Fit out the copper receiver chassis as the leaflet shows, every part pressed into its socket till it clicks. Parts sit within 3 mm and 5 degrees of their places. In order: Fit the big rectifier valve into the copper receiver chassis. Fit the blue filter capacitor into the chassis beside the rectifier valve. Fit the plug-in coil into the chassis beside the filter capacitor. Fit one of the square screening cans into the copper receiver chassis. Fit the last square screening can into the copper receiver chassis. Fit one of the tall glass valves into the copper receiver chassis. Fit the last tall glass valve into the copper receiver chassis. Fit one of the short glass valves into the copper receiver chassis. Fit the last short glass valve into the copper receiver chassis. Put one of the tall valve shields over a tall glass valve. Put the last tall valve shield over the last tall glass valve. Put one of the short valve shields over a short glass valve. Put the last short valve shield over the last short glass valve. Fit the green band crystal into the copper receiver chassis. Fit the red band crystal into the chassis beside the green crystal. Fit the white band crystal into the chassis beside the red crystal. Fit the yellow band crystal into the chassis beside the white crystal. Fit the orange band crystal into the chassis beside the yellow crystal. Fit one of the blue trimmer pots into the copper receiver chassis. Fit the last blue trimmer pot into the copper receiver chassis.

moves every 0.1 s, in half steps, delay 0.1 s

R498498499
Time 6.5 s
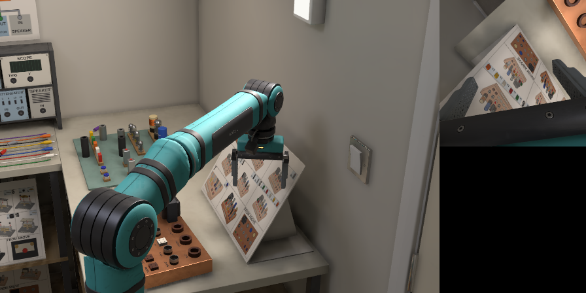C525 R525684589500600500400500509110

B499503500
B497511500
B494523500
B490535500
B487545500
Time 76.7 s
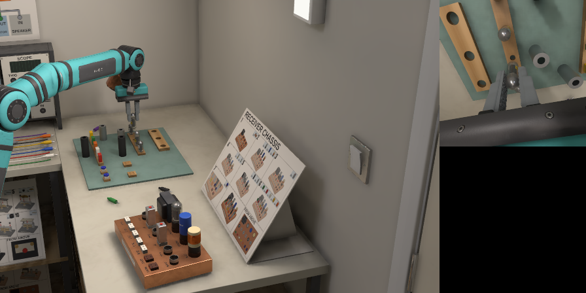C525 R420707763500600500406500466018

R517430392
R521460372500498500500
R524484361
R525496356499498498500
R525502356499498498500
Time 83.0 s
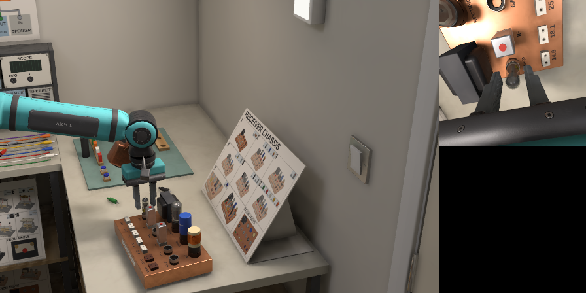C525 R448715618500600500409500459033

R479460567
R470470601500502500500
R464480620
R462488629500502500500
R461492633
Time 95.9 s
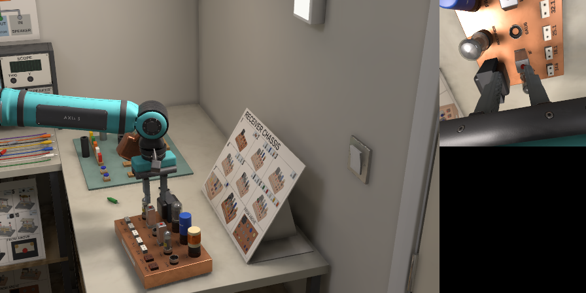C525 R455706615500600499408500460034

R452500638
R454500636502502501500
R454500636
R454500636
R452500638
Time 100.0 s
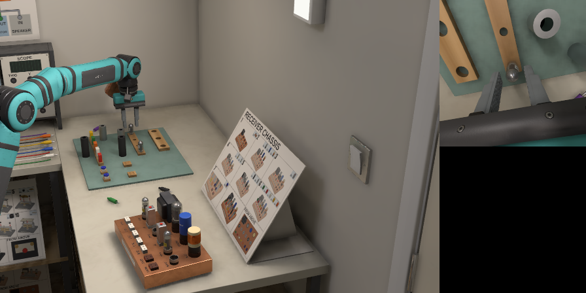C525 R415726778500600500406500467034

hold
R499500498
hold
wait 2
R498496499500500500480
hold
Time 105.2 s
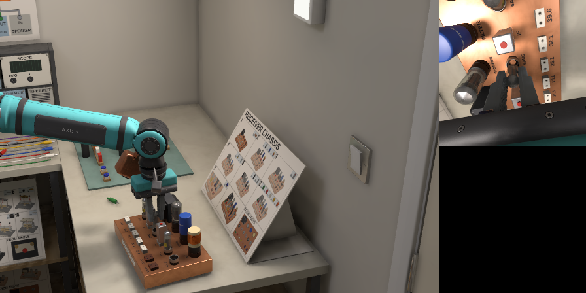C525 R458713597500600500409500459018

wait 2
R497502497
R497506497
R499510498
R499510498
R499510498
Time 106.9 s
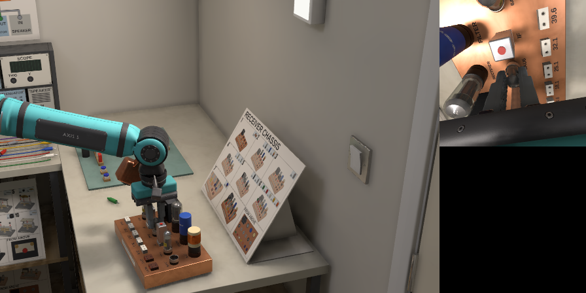C525 R458719597500600500409500459018

R498522499
R498498499
hold
hold
hold
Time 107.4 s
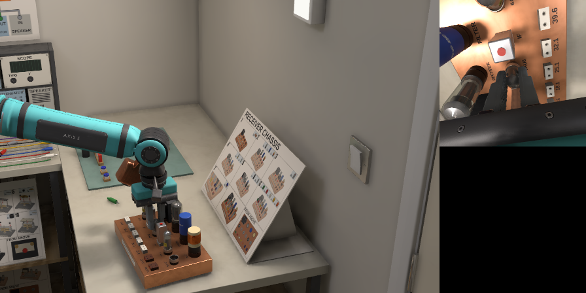C525 R458719597500600500409500459018

hold
hold
R498498499500500500516
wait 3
R498490499
R497474503
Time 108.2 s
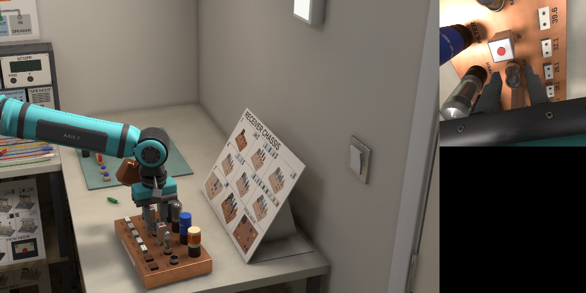C525 R458719597500600500409500459034

R489462520
R475458554
R459466590500502500500
R448476616
R443488628
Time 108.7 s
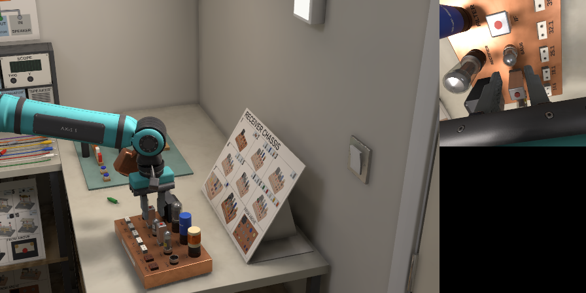C525 R454713606500600499409500459034

R443494635502502499500
R445496636
R450496639502502499500
R457496641502502501500
R464498643502502501500
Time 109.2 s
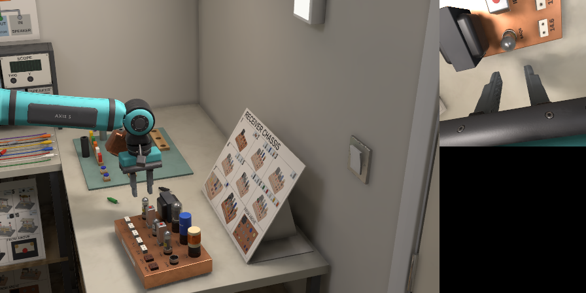C525 R443712634500600499408500461034

R471498645502504501500
R476498646
R478498647
R480496646502502499500
R480498646
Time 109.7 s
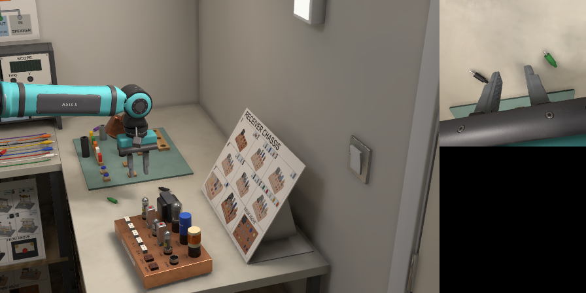C525 R438712664500600499407500463034

R480498646502502499500
R481498648
R481498648502502499500
R481498648
R480498646502502501500
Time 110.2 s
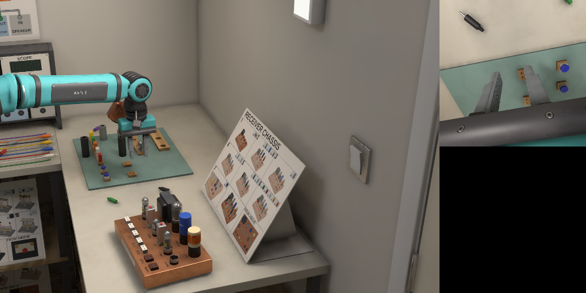C525 R434712694500600499407500464034

R482498646502502501500
R482498646
R482500646502504499500
R481506642
R484514624
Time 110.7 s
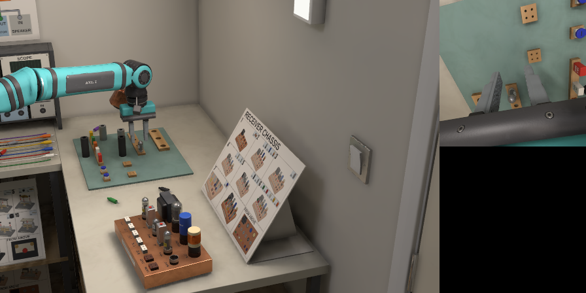C525 R431712724500600499406500466034

R486526592
R492528557
R494520527
hold
hold
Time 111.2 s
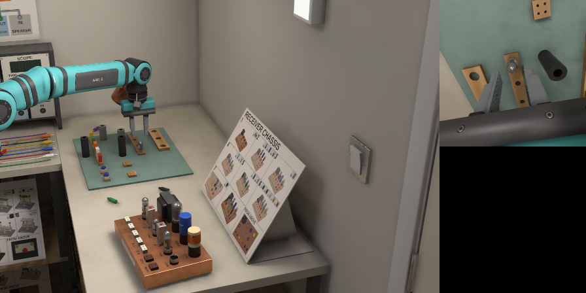C525 R429717739500600500406500466034

hold
R499508498
R499522498
R499538498
R498548499
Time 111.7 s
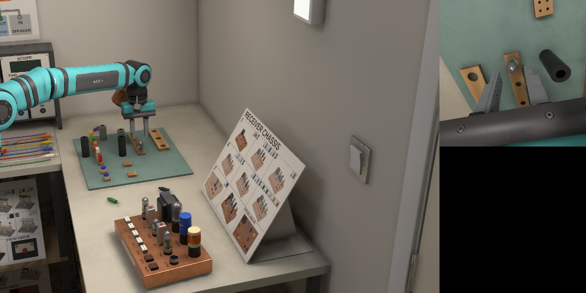C525 R429720739500600500406500466034

R498546499
R498538499
R499524498
hold
hold
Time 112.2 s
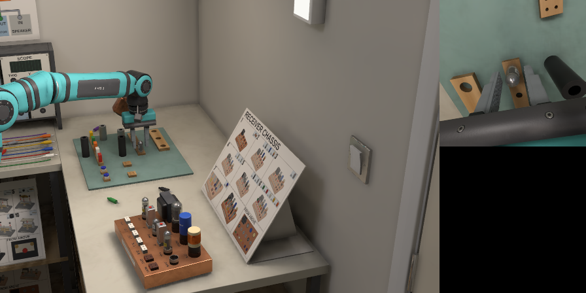C525 R429727739500600500406500466034

R498498499
hold
hold
R498496499500500500480
hold
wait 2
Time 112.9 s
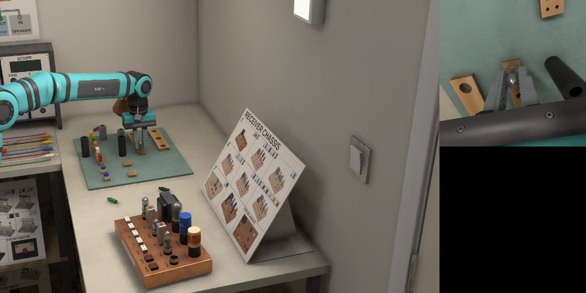C525 R429728739500600500406500466018

R499488498
R499470498500500500494
R500440492
R502408480
R507394456
R515398426
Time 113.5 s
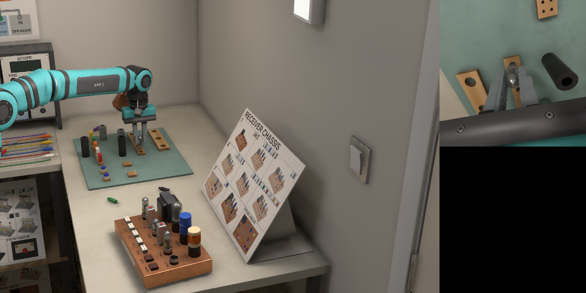C525 R429718738500600500406500466018

R523418397500498500500
R529444376
R531464363
R532478358
R531480357
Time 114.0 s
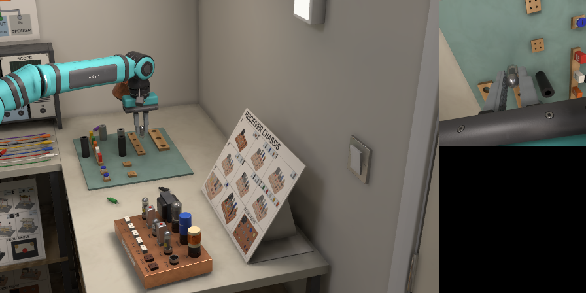C525 R435705716500600501406500465018

R533482356498498501500
R533482356
R533484356
R533484356499498498500
R533484356
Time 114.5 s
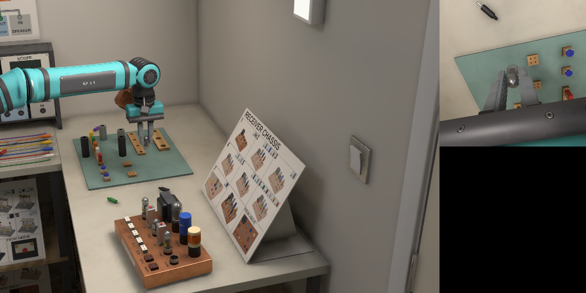C525 R442701687499600501407500464018

R533482354
R533484356498498499500
R533482356
R533484356
R533484356
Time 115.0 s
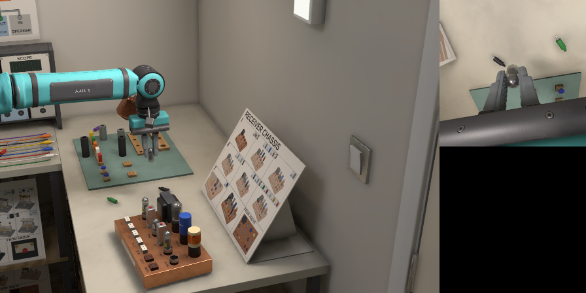C525 R449698658500600501407500463018

R533484354498498501500
R535484355
R535484355
R535482355498498499500
R533482354
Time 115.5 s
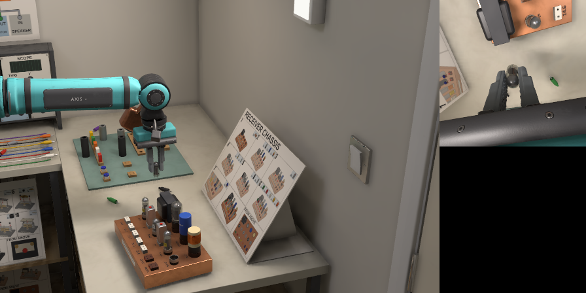C525 R456696629499600501408500462018

R533484354
R535484355
R535484355
R535484355498498501500
R533486354
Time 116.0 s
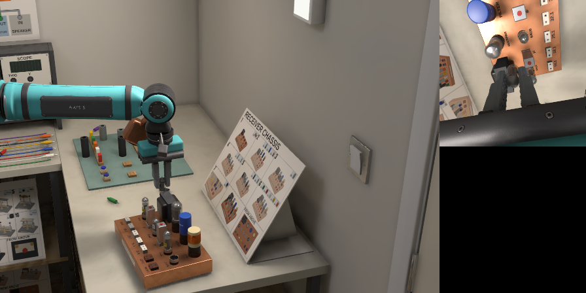C525 R463692600500600501408500461018

R535490353
R534508360
R531536369498498499500
R525570396
R516600428
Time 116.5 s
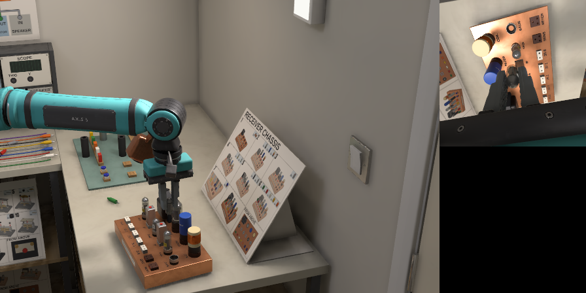C525 R470694572500600501408500460018

R509606460
R503594482
R500564494
R498534499
hold
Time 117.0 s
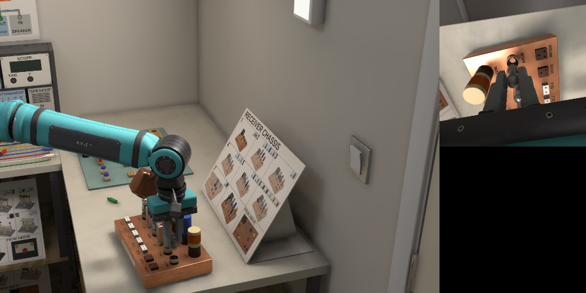C525 R472713565500600500409500459018

hold
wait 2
R499500498
R500504500
R498508501
R498510501
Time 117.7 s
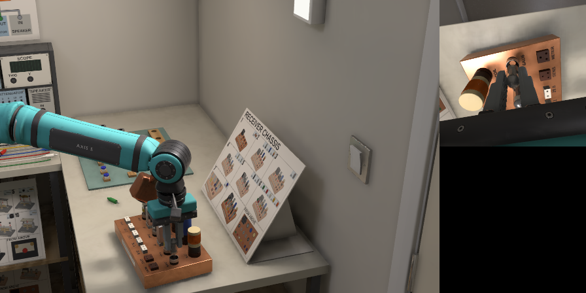C525 R472714565500600500409500459018

R498510499
R498510499
R498510499
R498510499
R499512498
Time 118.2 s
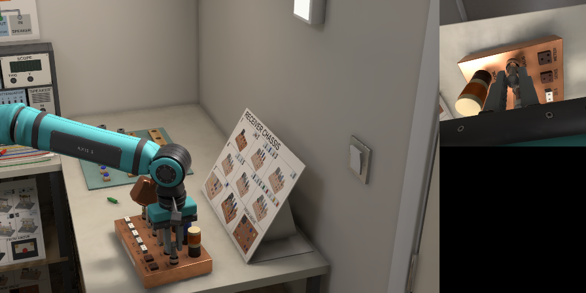C525 R472717565500600500409500459018

R499512498
R498512499
R498514501
R498516501
R498520501
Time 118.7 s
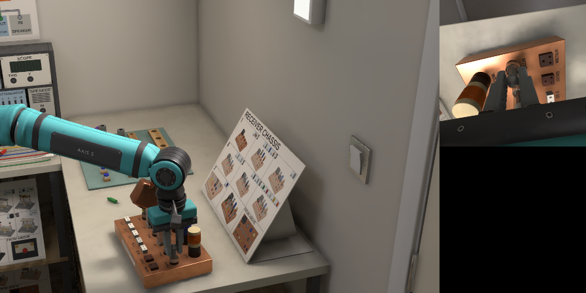C525 R472718565500600499409500459018

R498522499
R498524499
R498498499500500500500
hold
hold
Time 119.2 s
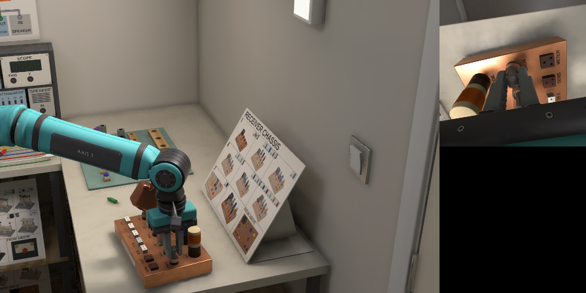C525 R472719565500600499409500459018

hold
hold
hold
R498498501502500499524
hold
hold
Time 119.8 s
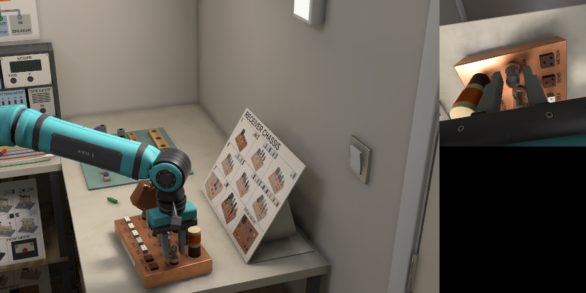C525 R472720565500600500409500459042

hold
R498496499
R496484501
R494468508
R481458535
R467458569
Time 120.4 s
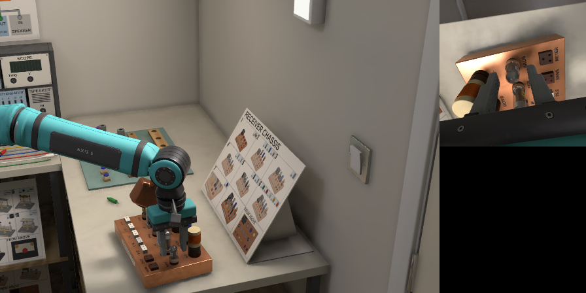C525 R471716567500600500409500459042

R451468601
R443478620
R439488628501502502500
R437490630
R436492633
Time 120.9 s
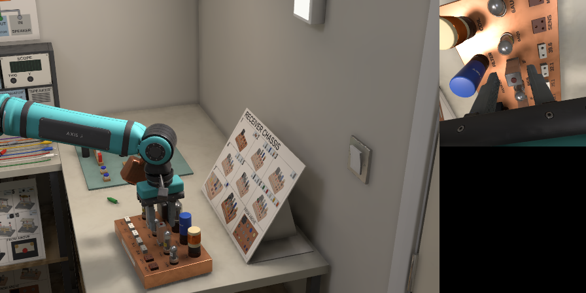C525 R460712590500600499408500460042

R436492633502502499500
R436494633
R437494630
R437494630
R437492630
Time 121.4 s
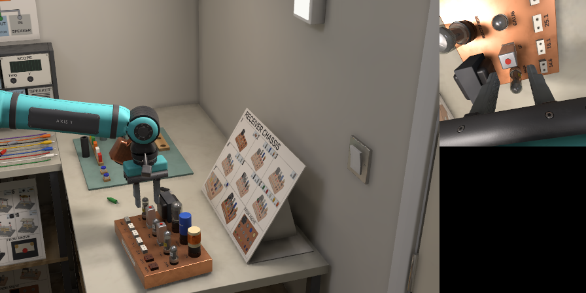C525 R448711617500600499408500461042

R436494633502502501500
R436492633
R436492633
R436492633502502499500
R436494633
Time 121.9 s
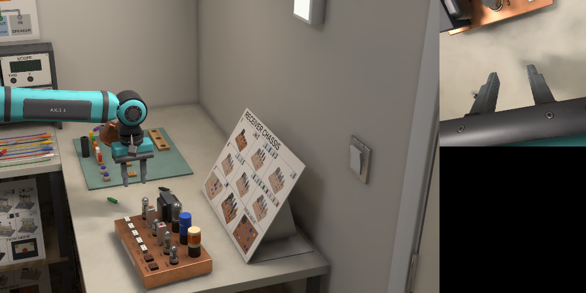C525 R435710645500600499407500462042

R436494633
R438494632502502501500
R438494632
R436492633502502501500
R432492632
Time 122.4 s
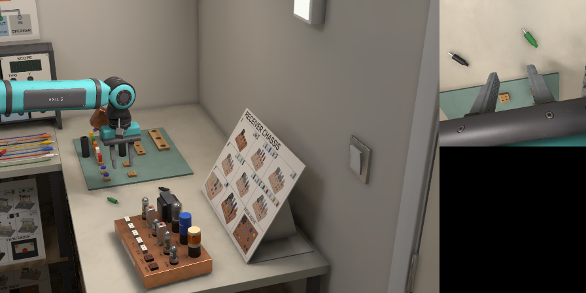C525 R423709672500600499407500463042

R429492629
R424494626502502499500
R420494623
R415494620
R413492619502502501500
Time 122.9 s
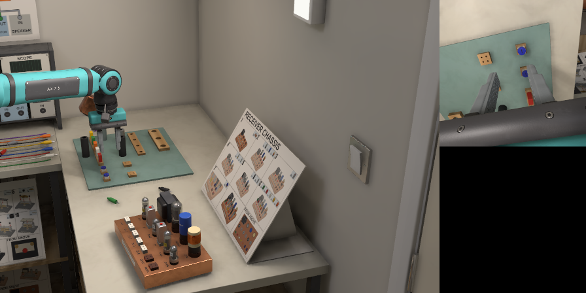C525 R408708697501600499406500465042

R410492617
R410494617502502501500
R410496617
R412498615
R416506609502502501500
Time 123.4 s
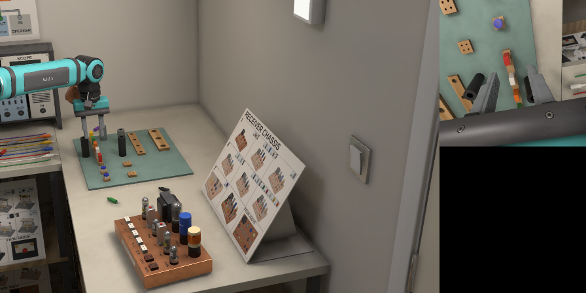C525 R390707721501600499406500466042

R433516588
R451528559
R474524531
R488514514
hold
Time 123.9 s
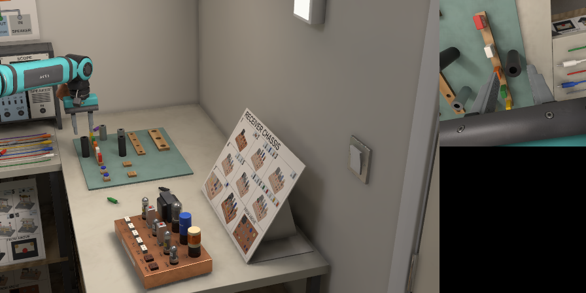C525 R381711734500600500406500466042

R498500501500500500500
hold
hold
R498508499
R498520499
R498536499
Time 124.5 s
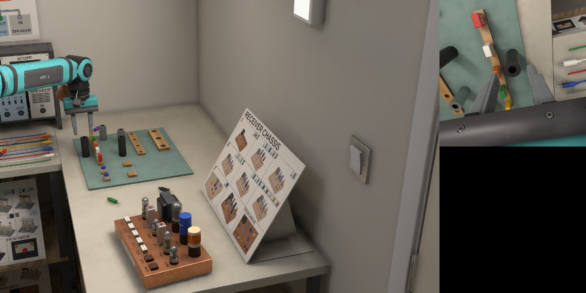C525 R381713734500600500406500466042

R499544498
R499544498
R499536498
R497522497
hold
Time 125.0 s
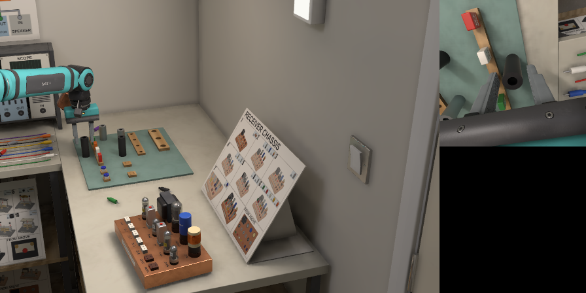C525 R381721734500600500406500466042

hold
hold
R499498498500500500460
hold
hold
hold
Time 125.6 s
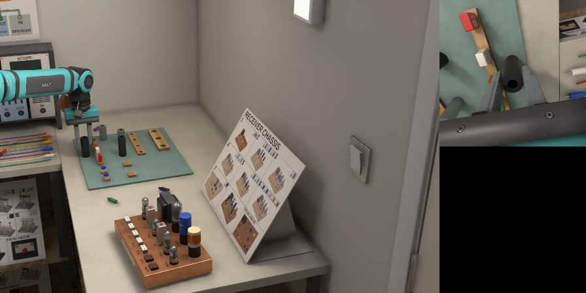C525 R381722734500600500406500466026

R498496499
R499482496
R503464489
R517444466
R534436439500498500500
R548440412
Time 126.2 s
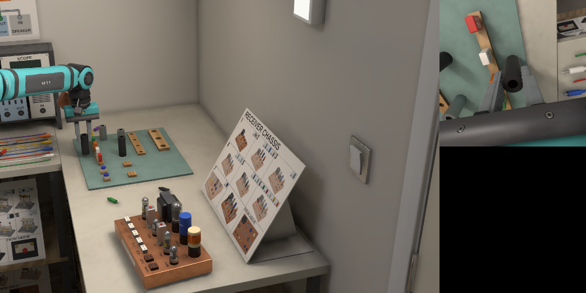C525 R382716731500600500406500466026

R560452394
R565464384500498500500
R568470381499498498500
R567472379
R567472379498498499500
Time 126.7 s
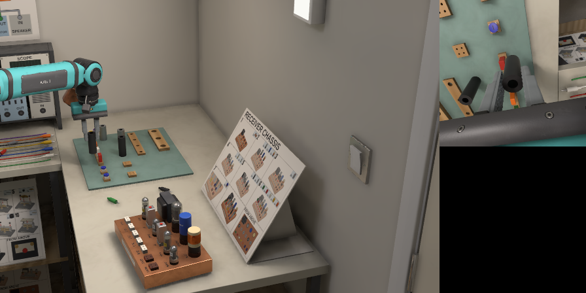C525 R395708710500600501406500465026

R567474379
R569474378498496499500
R569474376
R569474376
R567474377499498498500
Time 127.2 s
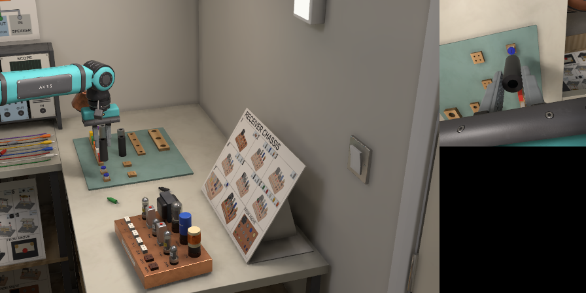C525 R409703685500600500407500463026

R567474379
R567474377499498498500
R569474376498498499500
R569474376
R569474376498498499500
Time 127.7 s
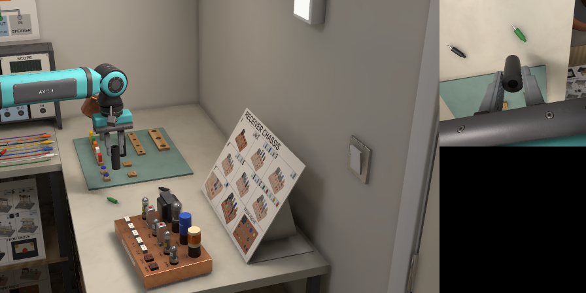C525 R423698661500600501408500462026

R569474378
R569474376498496499500
R569474376
R569476378
R566482381498498501500
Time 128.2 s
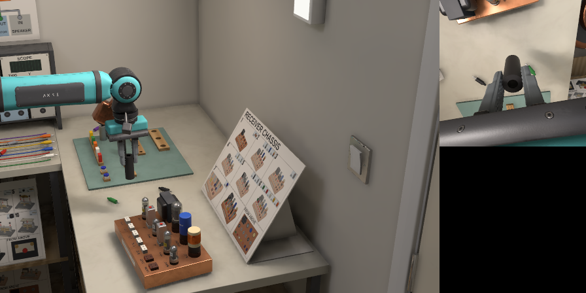C525 R438693636500600501408500460026

R560494389
R545510415
R529524445
R515522473
R505514488499500498500
